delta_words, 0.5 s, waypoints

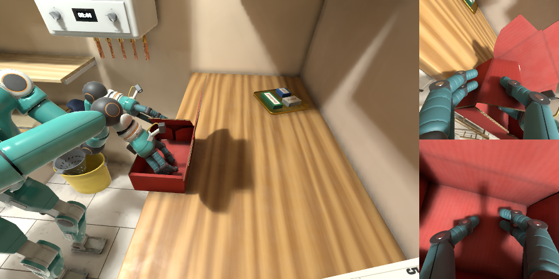R -115 469 408, 57 82 -1, 18 -13 -97, 35, tips 0 -26 145, 12 26 147, -12 26 146. L -159 403 554, 93 34 -17, 15 -74 -65, 39, tips 0 28 145, 12 -28 147, -12 -28 147. Base. Camera 492, 1 66 75, 100 -1 0

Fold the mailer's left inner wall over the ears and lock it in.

R down 15 near 1 tipnear 1 tipleft 1 open 12t500488503i500500500m500500500 L right 19 down 6 near 10 tipaway 16 cw 7 tipleft 7 open 3t500503501i500500500m500500500 B500500500
